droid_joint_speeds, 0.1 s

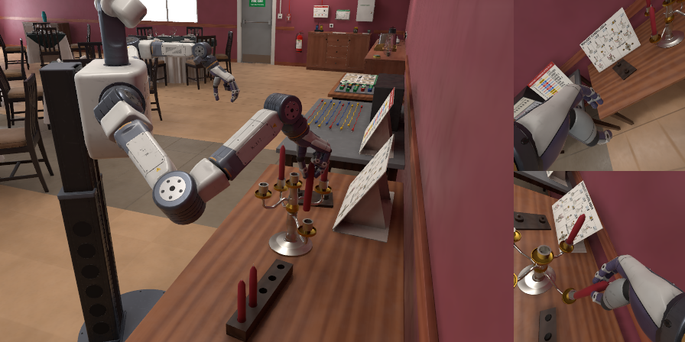R joints 43 57 -18 104 64 -86 9, 567 -362 338, 0 0 -100, 97 26 0, 13, tips 14 33 124, 24 60 125, 6 61 125, -10 43 56, -22 42 51. L joints 38 105 -32 120 106 -54 -4, 430 400 373, 0 0 -100, -91 42 0, 55, tips 15 -12 125, 24 -82 125, 6 -82 126, -10 -40 66, -21 -39 59. Torso joints 721. Base. Camera 223 -1291 769, 19 90 -40, 98 -20 2

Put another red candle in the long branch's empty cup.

[-0.08, -0.04, -0.03, 0.00, -0.08, 0.09, 0.01, 1.00, 0.000, 0.000, 0.000, 0.000, 0.000, 0.000, 0.000, 0.000, 0.000, 0.000, 0.000, 0.000, 0.000, 0.000, 0.000, 0.01, 0.02, -0.02, 0.00, 0.02, 0.02, -0.02, 0.42, 0.000, 0.000, 0.000, 0.000, 0.000, 0.000, 0.000, 0.000, 0.000, 0.000, 0.000, 0.000, 0.000, 0.000, 0.000, 0.000, 0.000, 0.000, 0.00]
